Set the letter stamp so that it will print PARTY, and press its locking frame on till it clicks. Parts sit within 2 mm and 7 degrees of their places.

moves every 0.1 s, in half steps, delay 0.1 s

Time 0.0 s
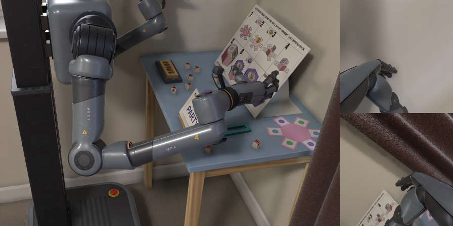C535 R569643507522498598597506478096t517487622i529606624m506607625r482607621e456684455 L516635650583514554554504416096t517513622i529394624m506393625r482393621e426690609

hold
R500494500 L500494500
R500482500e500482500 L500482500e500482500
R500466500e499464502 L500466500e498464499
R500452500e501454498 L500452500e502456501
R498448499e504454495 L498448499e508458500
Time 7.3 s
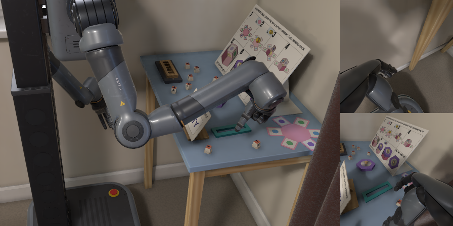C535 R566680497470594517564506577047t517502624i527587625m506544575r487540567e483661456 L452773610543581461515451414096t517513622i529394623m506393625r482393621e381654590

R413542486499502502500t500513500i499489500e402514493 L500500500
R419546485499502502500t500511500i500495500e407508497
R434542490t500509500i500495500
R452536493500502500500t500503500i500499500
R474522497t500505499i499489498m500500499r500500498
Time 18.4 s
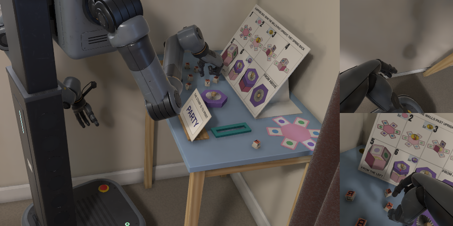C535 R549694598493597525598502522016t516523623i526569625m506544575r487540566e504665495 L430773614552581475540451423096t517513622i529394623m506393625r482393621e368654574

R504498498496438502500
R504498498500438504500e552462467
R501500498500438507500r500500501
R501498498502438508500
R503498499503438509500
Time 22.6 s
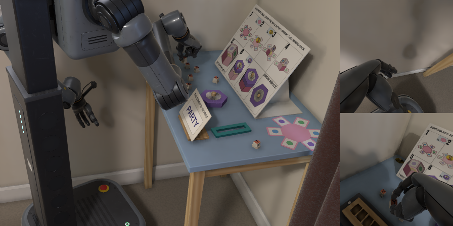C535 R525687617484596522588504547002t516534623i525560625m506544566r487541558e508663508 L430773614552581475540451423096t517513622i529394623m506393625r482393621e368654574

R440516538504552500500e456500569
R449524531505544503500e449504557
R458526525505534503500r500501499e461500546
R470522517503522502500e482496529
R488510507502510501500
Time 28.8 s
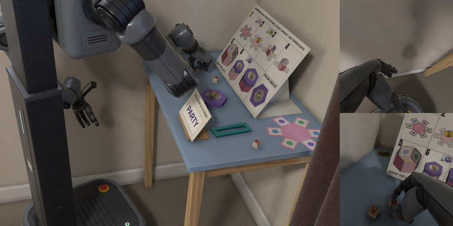C535 R541703625490594532599506515007t517529623i525561624m506543574r487540566e516656515 L430773614553581475540451423096t517513622i529394623m506393625r482393621e368654574

Rt500504500i500497500
Rt500501500i500499500
Rt501505498i500496498m500500499r500500499
Rt501509498i499492497m500500497r500500497
R500490500t501509498
R500470500t501509498i499491497m500500497r500500497
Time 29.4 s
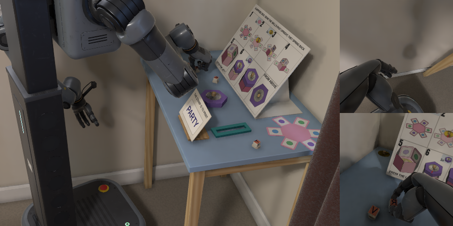C535 R541703625490594532599506515003t517531623i525559624m506543573r487540565e516656515 L430773614552581475540451423096t517513622i529394623m506393625r482393621e368654574

R494452498t502509498i499490497m500500497r500500497
R483444496500502500500m500500497r500500497
R464446493500508500500m500500497r500500497
R440454490500514500500e486508510
R420470487497516501500t502510497m500500497r500501497e477514514
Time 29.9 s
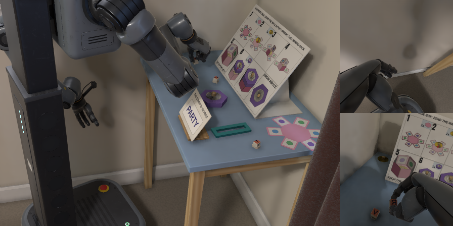C535 R537691624490594533599506512003t516531623i524558625m506543568r487541560e516656515 L430773614552581475540451423096t517513622i529394623m506393625r482393621e368654574

R410486485497518501500e464520515
R414502485500518500500e459522512
R429516488500514500500m500501498r500501499
R447528490500510500500
R464532493500508500500
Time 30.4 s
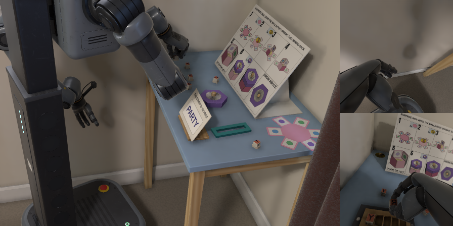C535 R516689621495594534600506497003t516532623i524558625m506544565r487542557e508661517 L430773614553581475540451423096t517513622i529394623m506393625r482393621e368654574

R479526496
R491512499
hold
hold
R500500500500502500500
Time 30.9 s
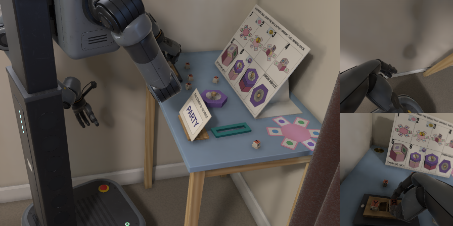C535 R511694620496594534600506494003t516532623i524558625m506544564r487542557e504663517 L430773614552581475540451423096t517513622i529394623m506393625r482393621e368654574

R499502502498504499500
R499506502498506499500
R499508502498506499500
R500508500
R500508500
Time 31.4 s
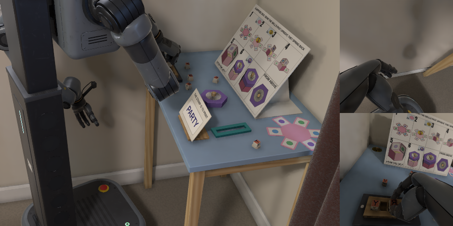C535 R510695620498594533599506489003t516532623i524558625m506544564r487542557e503663519 L430773614553581475540451423096t517513622i529394623m506393625r482393621e368654574

R500508500
R500506500
R500506500t503509497r500501499
R500508500
R500508500
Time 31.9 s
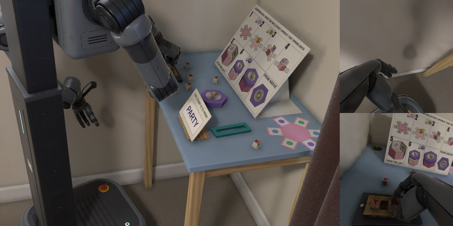C535 R510697620498594533599506489003t516532623i524558625m506544564r486543556e503663519 L430773614553581475540451423096t517513622i529394623m506393625r482393621e368654574

hold
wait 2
R500502500t502505499i500495498
Rt500500501i500499500
Rt500499500i500501500
R500498500t500499500i500502500
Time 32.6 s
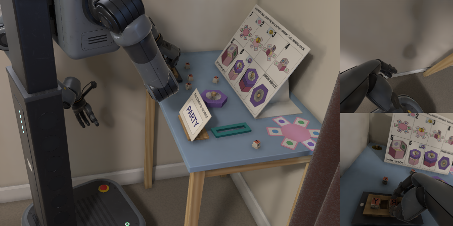C535 R510698620498594533599506489004t516531623i525559625m506544564r486543556e502663519 L430773614553581475540451423096t517513622i529394623m506393625r482393621e368654574

Rt500498499i500502499
R500496500t500497500i500503500
R500494500t500492500i501509500m500499504r500498504
R501488498t501494500m500500506r500499505
R503470499500498500500i501506500m500500506r500499505e511494502
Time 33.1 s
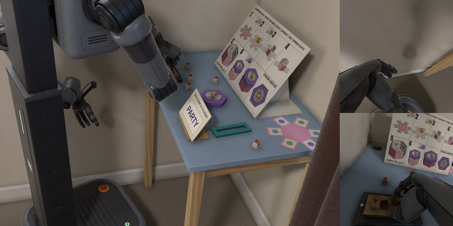C535 R510698620498594533599506489009t516528623i525562625m506544564r486543556e502663519 L430773614553581475540451423096t517513622i529394623m506393625r482393621e368654574

R511454498500494500500m500500506r500499506e520490499
R543460485497478501500m500500505e543486470
R578476472496460500500r500499504e566480438
R598488466497450501500m500500502e575470420
R603492466499446502500e570460417
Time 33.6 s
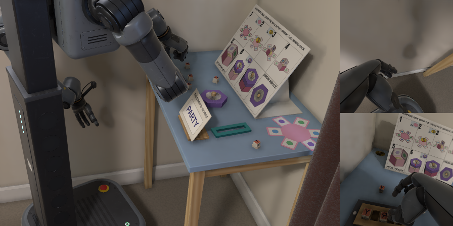C535 R519689617493595531600505505018t517523623i526570625m506544574r487541565e511660513 L430773614553581475540450423096t517513622i529394623m506393625r482393621e368654574

R601492465499446502500e565452418
R600494467502446501500
R594508468503450502500
R589520469504454505500
R570526476504464505500
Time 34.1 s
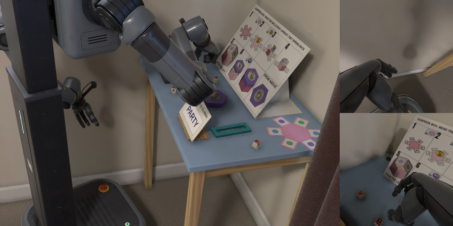C535 R545688608479595523585506552018t517522623i526570625m506544575r487540566e527648492 L430773614553581475540451423096t517513622i529394623m506393625r482393621e368654574

R549524484503476502500
R524516492502488501500
hold
hold
R500500500500500500500
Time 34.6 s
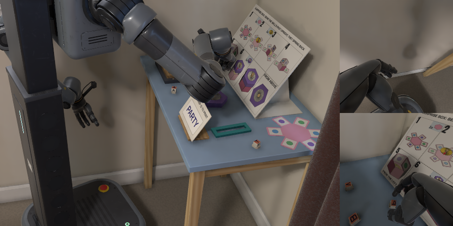C535 R556693604473594520573506568018t517522623i526570625m506544575r487540566e531642488 L430773614552581475540451423096t517513622i529394623m506393625r482393621e368654574

hold
hold
R508516505
R519530512
R519534512
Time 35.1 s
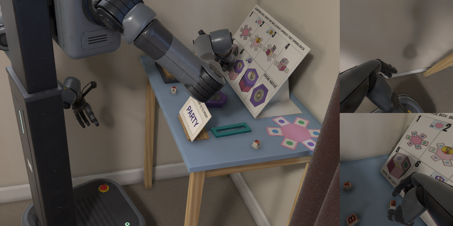C535 R557695605473594520573506568018t517522623i526570625m506544575r487540566e531642489 L430773614553581475540451423096t517513622i529394623m506393625r482393621e368654574

R513528509
R507526504
R502522501
R498514499
hold
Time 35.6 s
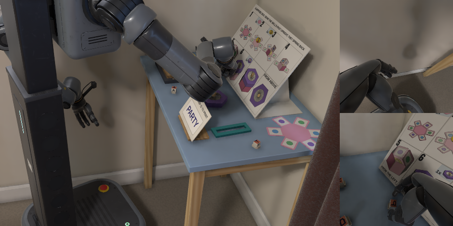C535 R559702606473594520573506568018t517522623i526570625m506544575r487540566e530645493 L430773614553581475540451423096t517513622i529394623m506393625r482393621e368654574

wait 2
Rt500504500i500496500
hold
Ri500496500
Rt500503500i500496500
Ri500496500
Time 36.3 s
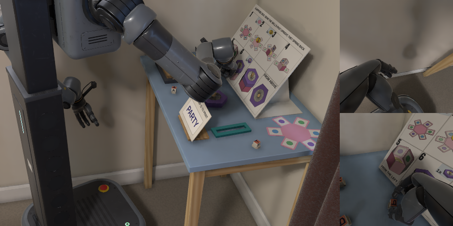C535 R559703606473594520573506568012t517526623i525566625m506544575r487540566e530645493 L430773614553581475540451423096t517513622i529394623m506393625r482393621e368654574

Rt500503500i500496500
Ri500496500
Rt500503500i500496500
Ri500495500
Rt500501500i500498499
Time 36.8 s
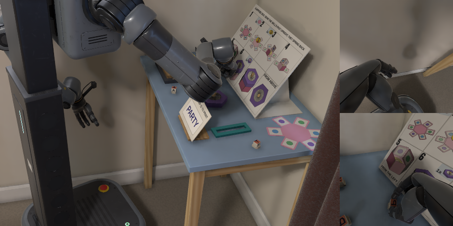C535 R559703606473594520573506568007t517529623i525561625m506544575r487540566e530645493 L430773614553581475540451423096t517513622i529394623m506393625r482393621e368654574

Rt501505499i500495498m500500498r500500499
Rt501509497i499492496m500500497r500500497
R500490500m500500497
R499468502t501510498i499491497m500500497r500500497e510484495
R489450502500496500500m500500497r500500497e517478492
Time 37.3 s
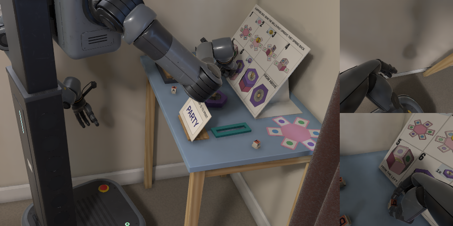C535 R559702606473594520573506568005t516530623i525559624m506544572r487540564e530645492 L430773614552581475540451423096t517513622i529394623m506393625r482393621e368654574

R473442504500488500500t502509498m500500497
R452446505499476497500m500500497r500500497
R430454509499464497500
R413470513498458499500m500500497r500501497
R404488512498454499500
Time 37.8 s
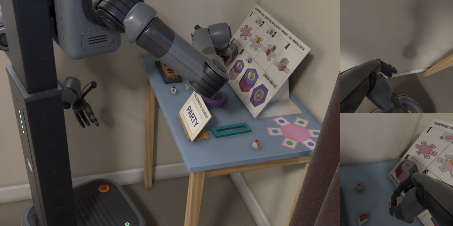C535 R549688607472595515561505579005t516531623i525559624m506544568r487540560e534639490 L430773614553581475540451423096t517513622i529394623m506393625r482393621e368654574

R404496512499454502500m500500497r500501498
R404500512501454503500
R411506512501458503500
R427518510500466504500m500501499r500501499
R445526508500474504500
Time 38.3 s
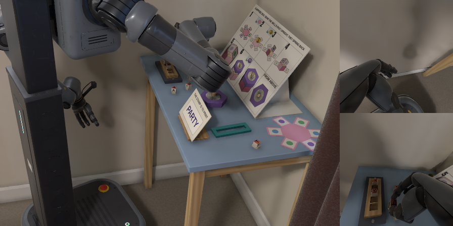C535 R524688610468595502524506597005t516531623i525559624m506544564r487542557e536637495 L430773614552581475540451423096t517513622i529394623m506393625r482393621e368654574

R459528505501480503500
R475524503499488502500
R487510501499494502500e502496508
R497502501
hold
